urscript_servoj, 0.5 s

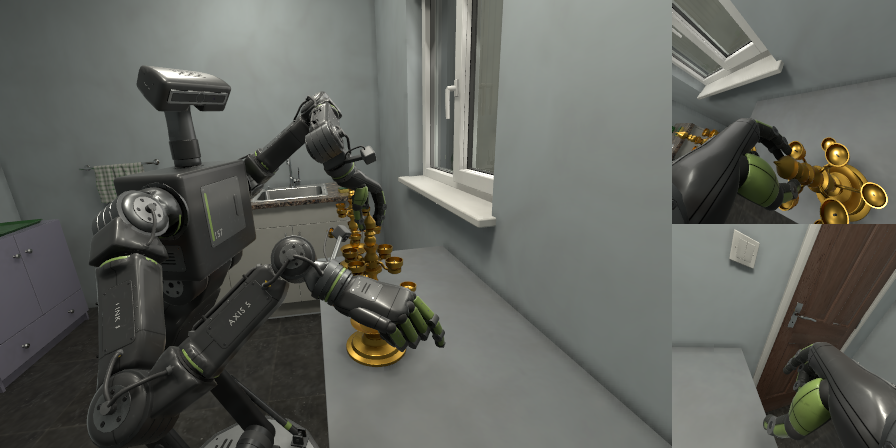R joints 29 40 -20 120 16 -79 59, 553 -263 249, 43 16 -89, 86 -38 35, 41, tips 15 8 124, 15 85 125, 6 43 74, -10 40 66, -22 39 60. L joints 127 7 -111 97 99 -100 136, 450 39 348, 1 0 -100, -56 -83 0, 34, tips 15 -22 124, 24 -71 125, 7 -71 126, -10 -39 63, -22 -39 58. Torso joints 455. Base. Camera 555 -709 572, -23 93 -28, 97 22 -8
servoj([0.5103, 0.6993, -0.3477, 2.0964, 0.2805, -1.3794, 1.0361]) # right
rq_move(146) # right
set_thumb([0.015, 0.008, 0.124]) # right
set_index([0.015, 0.085, 0.125]) # right
set_middle([0.006, 0.043, 0.074]) # right
set_ring([-0.010, 0.040, 0.066]) # right
set_little([-0.022, 0.039, 0.060]) # right
servoj([2.2082, 0.1174, -1.9307, 1.6880, 1.7356, -1.7382, 2.3723]) # left
rq_move(165) # left
set_thumb([0.015, -0.022, 0.124]) # left
set_index([0.024, -0.071, 0.125]) # left
set_middle([0.007, -0.071, 0.126]) # left
set_ring([-0.010, -0.039, 0.063]) # left
set_little([-0.022, -0.039, 0.058]) # left
set_torso([0.455])
set_base([0.000, 0.000, 0.0000])

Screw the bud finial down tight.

servoj([0.5120, 0.6984, -0.3484, 2.0986, 0.2804, -1.3820, 1.0361]) # right
set_thumb([0.015, 0.009, 0.124]) # right
set_index([0.015, 0.086, 0.125]) # right
set_middle([0.006, 0.044, 0.074]) # right
set_ring([-0.010, 0.040, 0.065]) # right
set_little([-0.021, 0.039, 0.060]) # right
servoj([2.1086, -0.0502, -2.0152, 1.2113, 2.1462, -2.0129, 2.9746]) # left
rq_move(164) # left
set_thumb([0.015, -0.023, 0.124]) # left
set_ring([-0.010, -0.040, 0.065]) # left
set_little([-0.021, -0.039, 0.059]) # left
set_base([0.000, 0.000, -0.0002])
